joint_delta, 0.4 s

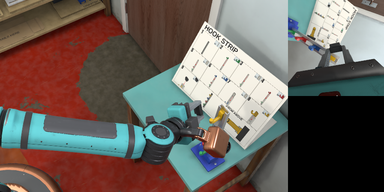R joints 54 2 104 72 45 -36, 619 -517 328, 90 -10 -41, 40 55 74, 37. Camera 84 -691 1243, 45 31 -84, 57 -82 0

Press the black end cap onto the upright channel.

R492495495662399037490
